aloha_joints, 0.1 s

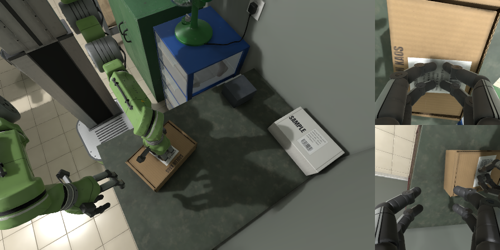R joints -10 33 31 44 64 -127 -45, 649 -21 181, 6 33 -94, -26 92 30, 55, tips 18 -36 147, 18 36 146, -18 36 147, -18 -36 147. L joints -2 11 53 34 40 -119 62, 596 183 86, 3 1 -100, -94 -34 -3, 9, tips 18 15 144, 18 -9 143, -18 -9 143, -18 12 143. Torso joints 749. Base. Camera 821 137 799, -33 26 -91, 57 82 2
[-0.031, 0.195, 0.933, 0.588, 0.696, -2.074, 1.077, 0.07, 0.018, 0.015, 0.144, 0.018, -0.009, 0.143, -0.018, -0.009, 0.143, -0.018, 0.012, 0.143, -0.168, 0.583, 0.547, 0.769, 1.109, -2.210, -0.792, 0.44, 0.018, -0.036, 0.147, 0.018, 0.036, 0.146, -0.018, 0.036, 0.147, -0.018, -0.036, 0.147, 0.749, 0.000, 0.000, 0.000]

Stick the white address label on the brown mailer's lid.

[-0.032, 0.191, 0.925, 0.592, 0.685, -2.062, 1.074, 0.00, 0.018, 0.013, 0.144, 0.018, -0.009, 0.143, -0.018, -0.009, 0.143, -0.018, 0.009, 0.143, -0.169, 0.584, 0.546, 0.769, 1.109, -2.211, -0.791, 0.44, 0.018, -0.036, 0.147, 0.018, 0.035, 0.146, -0.018, 0.036, 0.147, -0.018, -0.036, 0.147, 0.749, 0.000, 0.000, 0.000]
